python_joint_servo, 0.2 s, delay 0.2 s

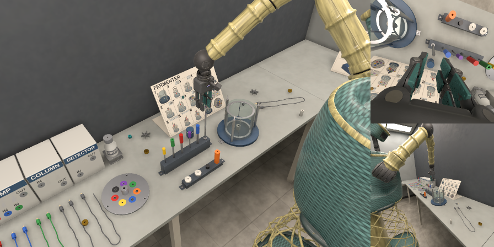R joints 135 5 38 104 -41 -47 60, 681 56 282, 0 0 -100, 7 100 0, 30. Torso joints 725. Base. Camera -48 782 1112, 56 -47 -68, -66 -75 -3
arm.servo_j([2.354, 0.079, 0.661, 1.816, -0.709, -0.827, 1.056])
arm.gripper.move(0.030)
torso.move(0.725)
base.move(0.000, 0.000, 0.000)

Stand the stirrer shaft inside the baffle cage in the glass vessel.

arm.servo_j([2.307, 0.055, 0.630, 1.822, -0.742, -0.761, 1.079])
